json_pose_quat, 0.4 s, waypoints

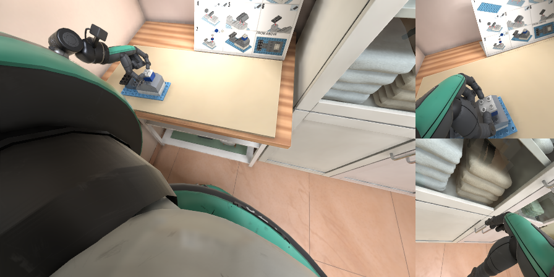R 526 -360 115, -1 0 -100, 99 -17 0, 96, tips 15 -12 123, 21 106 124, 4 106 125, -13 107 122, -28 104 102. L 346 502 95, 15 -40 -90, -94 -35 0, 16, tips 17 -25 107, 17 -67 107, 6 -45 64, -10 -43 57, -22 -41 52. Base. Camera 110 38 467, 33 31 -89, 56 -82 -8
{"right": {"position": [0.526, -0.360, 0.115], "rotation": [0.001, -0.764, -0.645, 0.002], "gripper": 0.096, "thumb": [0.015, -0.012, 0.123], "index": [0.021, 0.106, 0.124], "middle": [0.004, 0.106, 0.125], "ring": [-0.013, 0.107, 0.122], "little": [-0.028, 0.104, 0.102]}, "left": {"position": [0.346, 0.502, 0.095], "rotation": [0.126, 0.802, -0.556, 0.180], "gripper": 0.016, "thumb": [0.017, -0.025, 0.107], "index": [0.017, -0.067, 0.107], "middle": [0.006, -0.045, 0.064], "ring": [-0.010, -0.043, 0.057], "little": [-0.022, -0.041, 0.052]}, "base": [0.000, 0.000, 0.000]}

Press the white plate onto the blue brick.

{"right": {"position": [0.527, -0.359, 0.115], "rotation": [0.001, -0.764, -0.645, 0.003]}, "left": {"position": [0.346, 0.502, 0.092], "rotation": [0.129, 0.802, -0.555, 0.179], "thumb": [0.017, -0.024, 0.107], "middle": [0.006, -0.045, 0.063], "ring": [-0.010, -0.043, 0.056], "little": [-0.021, -0.042, 0.051]}}
